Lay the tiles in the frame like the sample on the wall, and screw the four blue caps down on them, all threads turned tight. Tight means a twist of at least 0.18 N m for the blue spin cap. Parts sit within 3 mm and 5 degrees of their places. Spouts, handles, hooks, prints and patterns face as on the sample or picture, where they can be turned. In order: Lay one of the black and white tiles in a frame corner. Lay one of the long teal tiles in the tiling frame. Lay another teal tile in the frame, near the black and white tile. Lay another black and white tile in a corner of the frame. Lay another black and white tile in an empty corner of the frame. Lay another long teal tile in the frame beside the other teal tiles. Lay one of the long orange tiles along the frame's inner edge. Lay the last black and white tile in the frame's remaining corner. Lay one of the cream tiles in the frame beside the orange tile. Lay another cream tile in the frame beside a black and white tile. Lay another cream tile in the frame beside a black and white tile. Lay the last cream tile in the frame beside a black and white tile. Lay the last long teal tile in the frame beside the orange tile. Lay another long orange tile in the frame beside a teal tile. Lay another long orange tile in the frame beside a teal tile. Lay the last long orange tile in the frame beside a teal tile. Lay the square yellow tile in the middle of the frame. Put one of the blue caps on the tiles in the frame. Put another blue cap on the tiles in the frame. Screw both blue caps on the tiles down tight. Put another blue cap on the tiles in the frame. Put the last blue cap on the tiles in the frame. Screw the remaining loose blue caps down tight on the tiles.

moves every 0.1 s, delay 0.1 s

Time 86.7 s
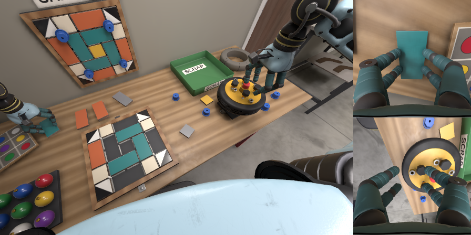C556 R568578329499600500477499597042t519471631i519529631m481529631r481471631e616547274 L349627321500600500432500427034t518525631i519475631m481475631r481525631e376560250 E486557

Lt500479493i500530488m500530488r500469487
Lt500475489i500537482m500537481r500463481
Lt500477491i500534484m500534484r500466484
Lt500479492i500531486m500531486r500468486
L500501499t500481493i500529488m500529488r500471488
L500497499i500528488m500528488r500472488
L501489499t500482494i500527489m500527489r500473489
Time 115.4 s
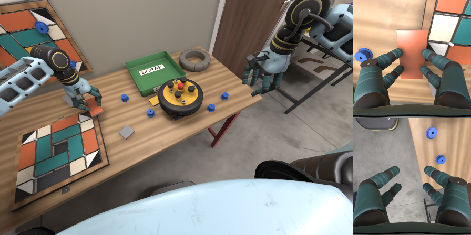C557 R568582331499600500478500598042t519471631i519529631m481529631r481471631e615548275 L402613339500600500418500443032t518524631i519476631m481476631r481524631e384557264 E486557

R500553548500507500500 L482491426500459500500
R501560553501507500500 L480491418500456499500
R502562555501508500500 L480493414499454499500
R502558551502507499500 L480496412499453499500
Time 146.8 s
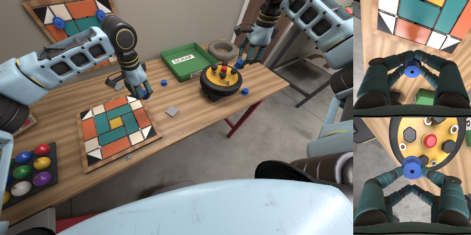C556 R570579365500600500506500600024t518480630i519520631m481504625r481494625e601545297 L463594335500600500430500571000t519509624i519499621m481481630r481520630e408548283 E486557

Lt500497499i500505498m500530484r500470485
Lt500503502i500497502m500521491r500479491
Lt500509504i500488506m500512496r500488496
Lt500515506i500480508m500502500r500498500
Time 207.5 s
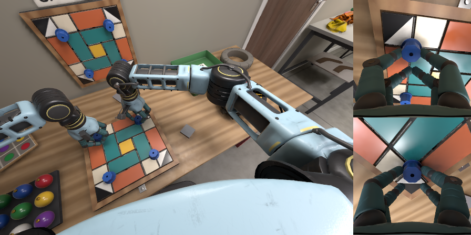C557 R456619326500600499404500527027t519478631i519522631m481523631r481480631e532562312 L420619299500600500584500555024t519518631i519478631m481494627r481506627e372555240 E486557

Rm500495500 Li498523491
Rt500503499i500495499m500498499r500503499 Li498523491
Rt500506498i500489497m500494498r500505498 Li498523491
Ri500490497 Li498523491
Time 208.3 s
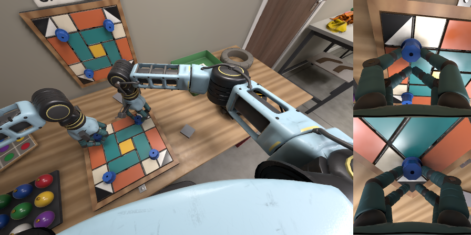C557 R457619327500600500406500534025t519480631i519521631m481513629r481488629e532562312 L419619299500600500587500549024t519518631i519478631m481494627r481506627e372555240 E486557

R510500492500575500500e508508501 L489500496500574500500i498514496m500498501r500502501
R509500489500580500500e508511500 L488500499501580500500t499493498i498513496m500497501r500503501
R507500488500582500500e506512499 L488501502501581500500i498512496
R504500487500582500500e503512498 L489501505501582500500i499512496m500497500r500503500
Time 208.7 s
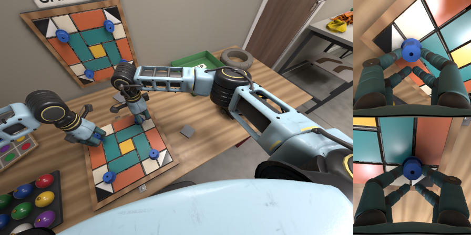C556 R459620325500600500457500590025t519480631i519521631m481513629r481488629e535564313 L416620298500600500597500474025t519519632i519478631m481492628r481509628e371554237 E486557

R502500487500582500500 L490500507500582501500t500493498i499512496
R499500487500583500500 L492500509500582501500i499511497m500498500r500502500
R496500488500583500500 L494500511500582501500i499511497
R494499489500583500500 L497500512500582500500t500494498i499511497
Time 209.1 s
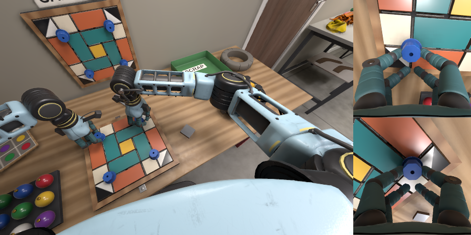C556 R459620320500600500553500585025t519480631i519521631m481513629r481488629e535568312 L412620301500600500531500405025t519519632i519478631m481489628r481511629e371554238 E486557

R491499491500583500500 L500500513500582500500i499511497
R490499494500583500500e487511492 L504500513500582500500i499511497e505498513
R489500496500583501500e486512491 L506500512501582500500i499511497e504497515
R489500499500583501500e485512490 L509500510501582500500i499511497
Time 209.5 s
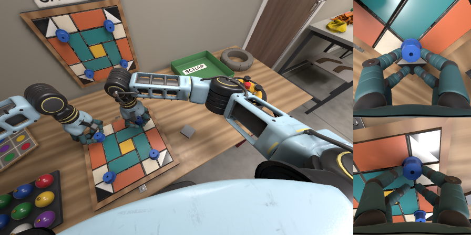C557 R456620318500600500599500511025t519480631i519521631m481513629r481488629e532571309 L413620305501600499446500416025t519519631i519478631m481489628r481511629e373554241 E486557

R489500502500583500500 L511500508501582500500i499511497
R490500505500583500500 L513500506501583500500i498511497
R492500507500583500500 L514500503501582500500i498511497
R494499509501582500500 L515500500501582500500i498511497
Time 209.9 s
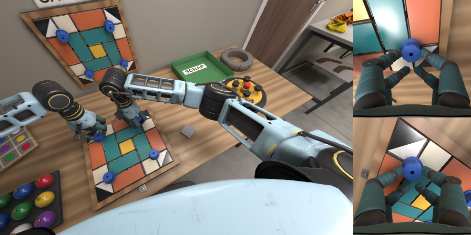C557 R453620319500600499578499438025t519480631i519521631m481513629r481488629e528574307 L415620308501600500402500479025t519519631i519478631m481489628r481511629e373554244 E486557

R496499510501582500500 L515500497501582500500i498511497e502499506
R498499511500582500500 L514500494501582500500i498511498e502498505
R501500511500583500500 L512500492500582500500i498511498e501498503
R504500511500583500500 L510500489500582500500i498510497e500498500
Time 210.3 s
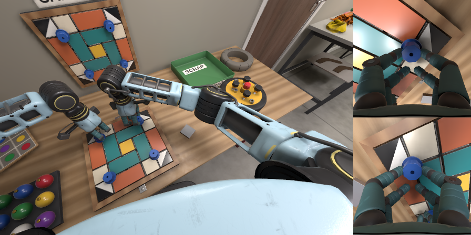C557 R451620323500600499490499401025t518480631i519521631m481513629r481488629e525576304 L420620307500600500429500571025t519519631i519478632m481489628r481511629e374553246 E486557

R507500510500583500500e500504499 L508500488500582500500i498510497e499498497
R509499509500583500500e503506499 L505500486501582500500i498511497e498498494
R511499507500582500500t500505499 L502500486501582500500i498510497
R511499505500572500500t500503499i500496499 L500500487501571500500t500497499i499505498
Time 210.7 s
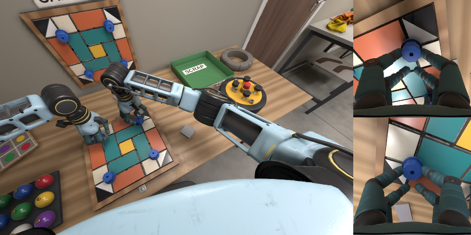C557 R453620326500600499422500437025t518480631i519521631m481513629r481488629e525577304 L421620303500600500499500600025t519519631i519478632m481489628r481511629e374553245 E486557

R509500503500554500500t500499500i500501500 L499500490500554500500t500501500i500499500
R506500501500534500500t500498500i500502500m500503500r500497500 L500500494500534500500t500502500i500498500m500497500r500503500
R504500500500518500500t500496500i500504500m500505500r500495500 L500500497500518500500t500504500i500495500m500495500r500505500
Rt500494500i500506500m500509501r500490501 Lt500506500i500494500m500490501r500510501
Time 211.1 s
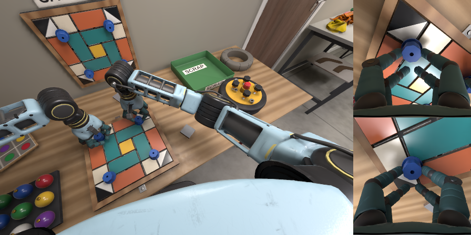C557 R455620328500600499400500491030t518477631i519523631m481515629r481487629e526580303 L421620301500600500555500584030t519522632i519476632m481487628r481513629e373553243 E486557

Ri500504500m500509501r500490502 L501499499m500490502r500510502
Rt500498500i500501500m500508501r500491502 Lt500502500i500500499m500491502r500509502
Rt500501500m500505501 Li500502500m500494502
Rm500503501r500496501 Lm500496501r500504501
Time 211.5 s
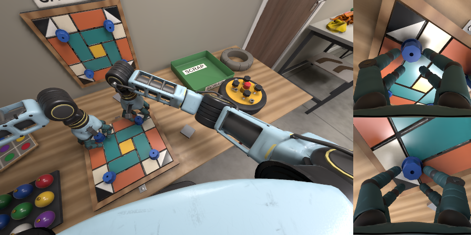C557 R455620328500600499400500494038t518473631i519527631m481523630r481477630e526581303 L421620301500600500557500582038t519526632i519472631m481478630r481523630e373553242 E486557

R499499499501485500500 L502499502500484500500
R495499497501462500500 L503499506500461500500i500501500
R492499495500440500500 L503499509500439500500e504500511
R491499493500427500500 L502500511500426500500m500499500e504500511
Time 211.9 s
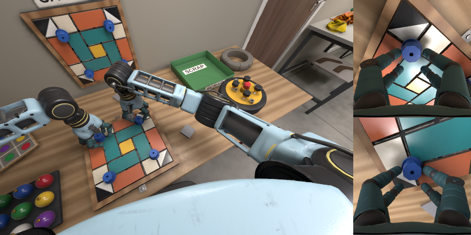C557 R454620327500600500407500464036t518475631i519526631m481525631r481475631e526579304 L421620302500600500529500596036t519526632i519474631m481475631r481525631e373553244 E486557

R492499491500422500500 L499500512500420500500e503500509
R494499489500420500500 L497499511500418500500e503500508
R496499488500420500500 L494499510500418500500
R499499487500420500500 L492499509500418500500
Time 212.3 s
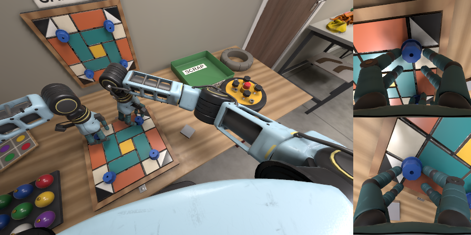C557 R451621325500600500456500410036t518475631i519526631m481525631r481475631e525576305 L421620305500600500455500589035t519526632i519474631m481475631r481525631e374553246 E486557

R502499487500420500500 L490499506500418500500
R504499487500420500500e506494505 L489500504499418500500
R507499488500420500500e508496505 L489499501499418500500
R509500489500420500500 L489499498500418500500
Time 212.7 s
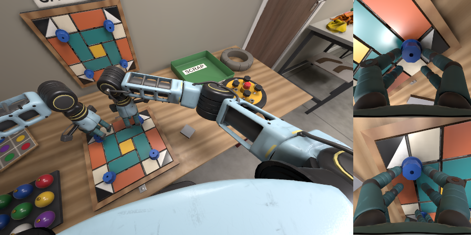C557 R451620321500600500540500408036t518475631i519526631m481525631r481475631e526573306 L417620308500600500402500521035t519526632i519474631m481474631r481525631e374554246 E486557

R511500491500419500500 L489499495500418501500
R512500494500419500500 L490500492500418501500e497498491
R513499496500420500500 L491499491500418500500
R514499499499420500500 L493499489500418500500
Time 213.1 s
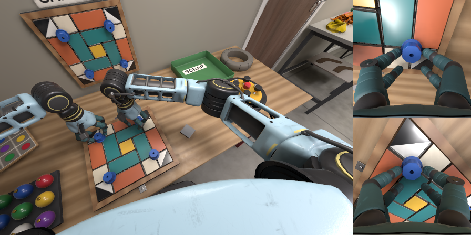C557 R454621318500600501596500472036t518475631i519526631m481525631r481475631e530571309 L414621306500600500422500438035t519526632i519474631m481474631r481525631e373554243 E486557

R514499502500420500500 L496499487500418500500
R513499504500419499500 L499500486499418500500
R512499507500419500500 L502500486500417500500
R510499508500420500500e507493504 L505499487500417500500e498500493
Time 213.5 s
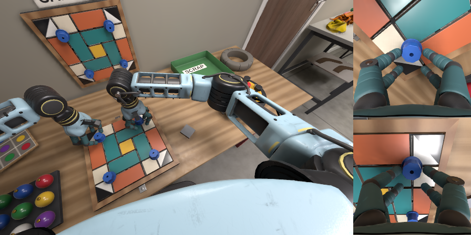C557 R458620319500600501583500555036t518475631i519526631m481525631r481475631e534568311 L412620303500600500499500400035t519526632i519474631m481474631r481525631e372554239 E486557

R508500510500420500500e505494503 L507499488500417500500e499499495
R505500511500420500500e502494502 L510499490500418500500e500499498
R502500512500419500500 L511499492500418500500e500501500
R500499512500419500500 L513500494500418500500e501501504
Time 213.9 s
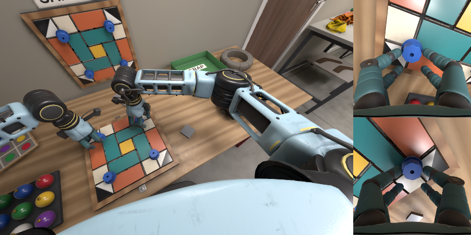C557 R460621322500600500511500599036t518475631i519526631m481525631r481475631e536566312 L414621299500600500578500437035t519526632i519474631m481474631r481525631e371554237 E486557

R497499511500420500500 L513499497500418500500
R494499510500420500500t500502500i500498500m500499500r500501500 L514499499500418500500t500498500i500502500m500501500r500499500
R494499508500430500500t500506500i500489500m500495500r500505500 L512499501500429500500t500494500i500505500m500510500r500495500
R495499505500446500500i500494500 L510500502500446500500i500505500
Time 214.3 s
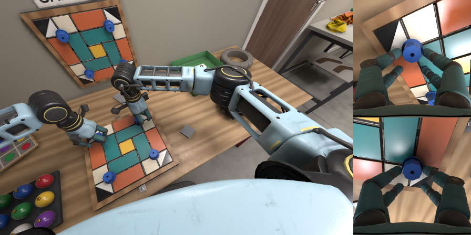C557 R459621326500600500432500573034t518475631i519526631m481525631r481475631e535563313 L418620298500600500598500520034t519525632i519475631m481475631r481525631e371555238 E486557

R497499502500466500500t500506500i500494500m500495500r500505500 L506499501500465500500t500494500i500505500m500505500r500495500
Rt500501499i500500499m500495500r500505500 Lt500499500i500506500m500504500r500495500
Rm500495500r500505500 Li500501499r500495500
Rt500504499i500493498m500497499r500503499 Lt500496499i500503499r500499500
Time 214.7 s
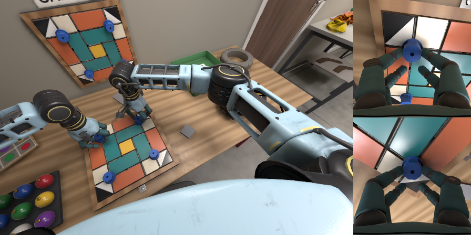C557 R457620327500600499409500542028t518479631i519523632m481518631r481482631e533562312 L419620299500600500583500556027t519522632i519479632m481483631r481518631e372556240 E486557

Rt500507498i500489497m500495498r500505498 Lt500492497i500508497m500506498r500495498
Li500508498
Lt500493498
R503499498500515501500i500491498 L499499498500515500500
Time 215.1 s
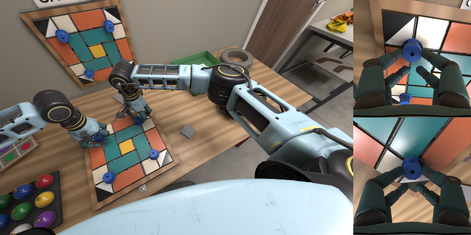C557 R457620327500600500409500541025t518480631i519521631m481514630r481486630e532562312 L419620299500600500583500556026t519521631i519479631m481488630r481515630e372556240 E486557

R506499496500538501500 L495499497500539500500
R508500493500559500500 L491500497500561500500
R509500490500572500500 L489500498500574500500e498495494
R507500489500578500500 L488500500500580500500
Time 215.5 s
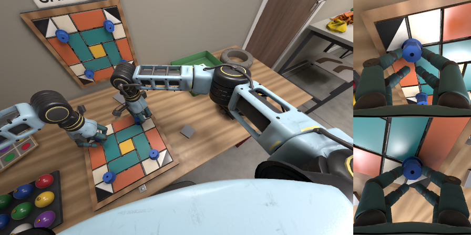C557 R459621326500600500440500580025t518480631i519521632m481514629r481486629e535563313 L417621298500600500600500508025t519520631i519479631m481489629r481514629e371555238 E486557

R505500487500580500500 L488499502500582500500
R503500487500580500500e502511498 L489499505501582500500
R500500487500580500500e499512497 L491499507501582500500
R497500488500581500500e496511496 L493500510500582500500
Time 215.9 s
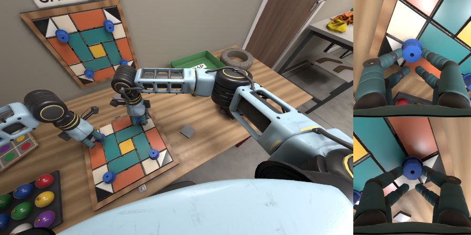C557 R460621322500600500511500599025t518480631i519522632m481514629r481486629e536564313 L414621299500600500577500436025t519520631i519479631m481489629r481514629e371554237 E486557

R495499489500581500500e493511495 L495499511500583500500
R493500490500581500500 L498499512500583500500
R491500492500580500500 L501499513500583500500
R490500495500580500500 L504499512501582500500e504498514
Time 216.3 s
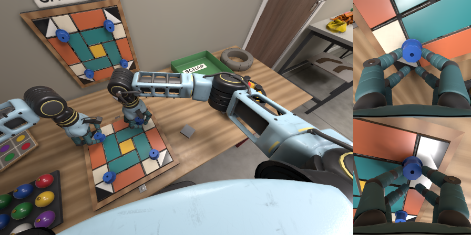C557 R458621319500600500583500555025t518480631i519521632m481514629r481486629e535568311 L412621303500600500499500400025t519520631i519479631m481489629r481514629e372554239 E486557

R489499497500580500500 L507499511501582500500
R489499500500581500500 L510499510501582500500
R490500502500581500500 L512500508500582500500
R491500505501581500500e486509491 L513500505500582500500
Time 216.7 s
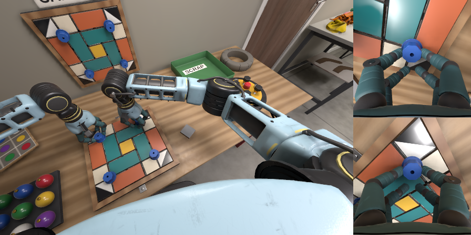C557 R454621319501600500592499462025t518480631i519521632m481514629r481486629e530571309 L414621307500600500415500447025t519520631i519479631m481489629r481514629e373554244 E486557

R492500507501580500500 L514499502500582500500e503498510
R494500509501580500500 L514499499500583500500e503496509
R496499510500580501500 L514499496501583500500
R499499511500581501500 L513499493501583500500
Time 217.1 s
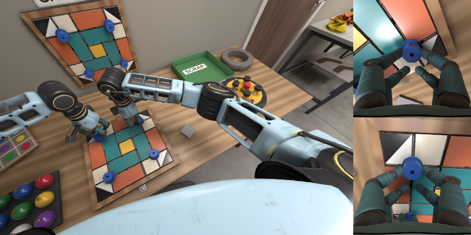C557 R451621321501600500530500405025t518480631i519521632m481514629r481486629e526573306 L418621307500600500406500533025t519520631i519479631m481489629r481514629e374553246 E486557

R502500511500581500500 L512500491500582500500
R505500511500580500500 L510500489500582500500
R507500510500580500500 L507499487500582500500
R509500509501580500500e501513495 L504499486500582500500e497497493
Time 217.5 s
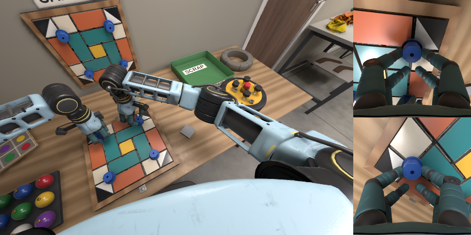C557 R451621325500600499456499410025t518480631i519521632m481514629r481486629e525575305 L421621305500600500456500590025t519520631i519479631m481489629r481514629e374554246 E486557

R511499507501580500500t500505499 L501499486500582500500e497496492
R511499505500570500500t500502500i500496499 L500499487500571500500t500497499i500504499e497496492
R509499502500554500500t500499500i500501500 L499499490500554500500t500501500i500499500
R506500501500534500500t500498500i500502500m500503500r500497500 L499500494500534500500t500502500i500497500m500497500r500503500
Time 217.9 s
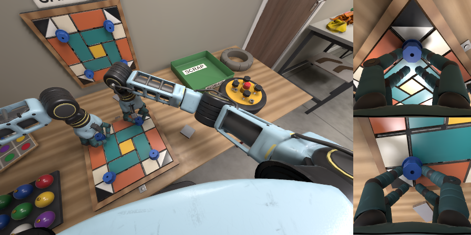C557 R454621327500600500404500471026t518479631i519522632m481514629r481486629e526579304 L421621301500600500538500593026t519521631i519479631m481489629r481514629e373553243 E486557

R504500500500518500500t500496500i500504500m500505500r500495500 L500499497500518500500t500504500i500495500m500495500r500505500
Rt500496500i500505500m500506501r500494501 Lt500505500i500494500m500489501r500509501
Ri500504500m500506501r500494501 Li500497500m500489502r500508502
Rt500499500i500502500m500506501r500494501 Lt500501500i500499500m500491502r500507502
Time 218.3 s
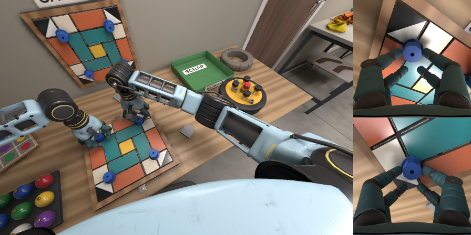C557 R455621328500600500400500492034t518475631i519526632m481518630r481482630e526581303 L421621300500600500557500582035t519526632i519474631m481483630r481519630e373553242 E486557

Ri500500499m500506501r500494501 Lm500494501
Lr500503500
R499499498500485500500m500503501 L502500501500485500500i500501500r500502500
R495499497500461500500 L503500505500461500500
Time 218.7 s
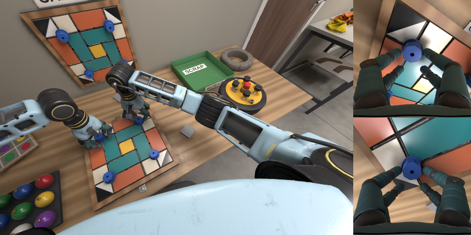C557 R455621328500600500400500492035t518475631i519526631m481524631r481476631e526581303 L421621300500600500557500582036t519526632i519474631m481475631r481524631e373553242 E486557

R493499495500440500500r500499500 L504500509500438500500
R492499493500427500500m500501500 L503499511500425500500e504502511
R492499491500423500500 L501499512500420500500e504499511
R494499489500421500500r500499500 L498499511500419501500
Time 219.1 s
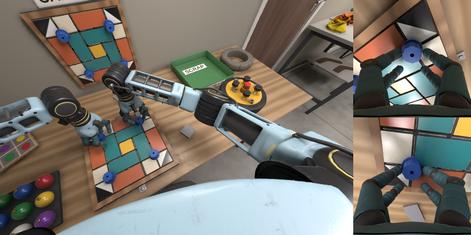C557 R452621326500600499430500428035t518475631i519526631m481525631r481475631e525576304 L421621304500600500487500599035t519526632i519474631m481475631r481525631e374553245 E486557

R496499488500420501500 L495499510500418501500
R499499487500420501500 L492499509500418501500
R502499487500420500500 L491499507500418500500
R504499487500420500500e505496504 L489500505500418500500
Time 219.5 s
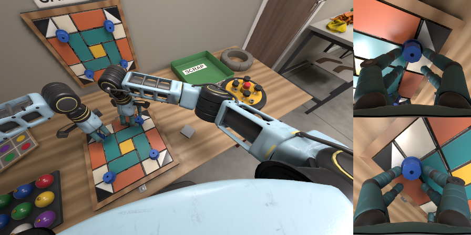C557 R451621323500600500499500400035t518475631i519526631m481525631r481475631e525574306 L420621307500600500421500561035t519526632i519474631m481475631r481525631e374554246 E486557

R507499488500420500500 L488499502500418500500e498499495
R509500489500420500500 L488499498500418500500
R511500491500420500500 L489499496500417500500
R512500494500420500500 L490499493500417501500
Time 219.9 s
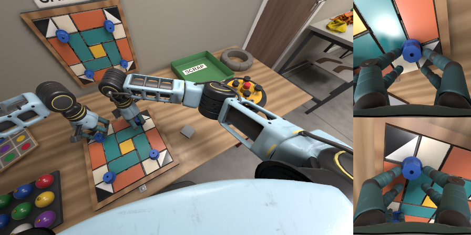C557 R453621319500600500582500443035t518475631i519526631m481525631r481474631e529572308 L415621307500600500406500467035t519526632i519474631m481475631r481525631e373554244 E486557

R514499496500419500500 L492500491500418500500
R514499499500419500500 L493499489500418500500e497500489
R514499502500420500500 L496499488500418500500e497500489
R513499504500420500500 L499499486499418500500e497497490
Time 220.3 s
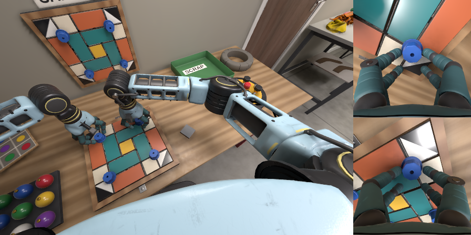C557 R456621318500600501599500516035t518475631i519526631m481525631r481474631e532570310 L413621305500600500457500410035t519526632i519474631m481475631r481525631e372555241 E486557

R511499507500420500500 L501499486499418500500
R510500508500420500500 L504499487500418500500
R507500510500420499500 L507500488500417500500
R505499511500420500500 L510500489500417500500
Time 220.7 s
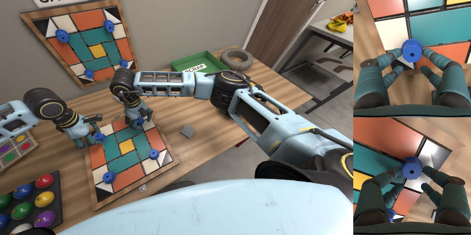C557 R459621320500600500552500585035t518475631i519526631m481525631r481474631e536567312 L413621301500600500543500410035t519526632i519474631m481475631r481525631e371554238 E486557

R502499512500420500500 L511499492500417500500
R500499512500419500500 L512499494499418500500e501501504
R497500511500419500500 L513499497500418500500e502500507
R495499510500420500500t500502500i500499500m500499500r500501500 L514499499500418500500t500498499i500502499m500501500r500499500
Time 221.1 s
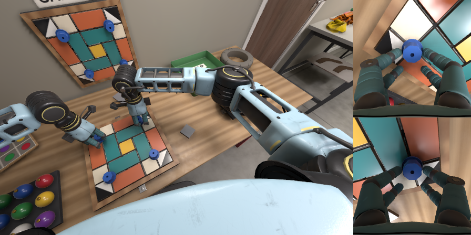C557 R460621324500600500468500595035t518475631i519526631m481525631r481474631e536564313 L416621299500600500597500477035t519526632i519474631m481475631r481525631e371555237 E486557

R494499508500430500500t500505500i500489500m500495500r500510500 L513499501500428500500t500494499i500506499m500505500r500495500
R495499505500447500500t500505500 L510500501500445500500i500506500
R497499503500466500500t500505500i500495500m500495500r500504500 L506500501500466500500m500505500r500495500
Rt500501500i500501500m500495500r500504500 L504500500500482500500t500501500i500499500m500505500r500495500
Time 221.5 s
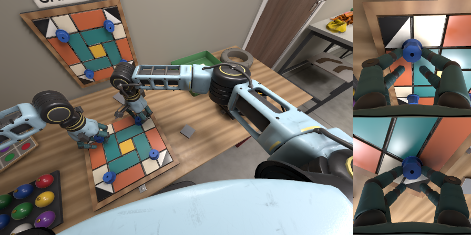C557 R458621327500600500412500547027t518479632i519521632m481521631r481482631e533561312 L419621299500600500586500551028t519522631i519478631m481479631r481521631e372556239 E486557

Rm500495500 L502499500m500505500r500495500
Rt500502499i500496499m500499500r500501500 Lt499500500i500502499m500501500r500499500
Rt500506498i500490497m500495498r500505498 Lt500496499i500508498m500504498r500496498
Ri500489497 Lt500495499i500509498m500504498r500496498
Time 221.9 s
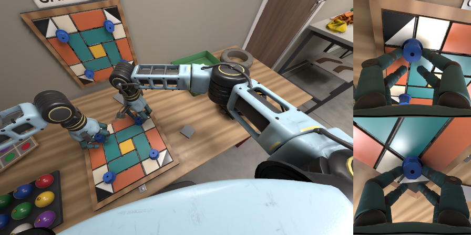C557 R457621327500600499409500541027t518479631i519522632m481518631r481484631e533561312 L419621299500600500582500557029t519523631i519477631m481483631r481517631e372556240 E486557

Lt500495499
R503499497500515500500i500491498e502506499 L499499498500516500500
R506499495500538500500 L495499497500540500500
R508500492500560500500 L492499496500562500500
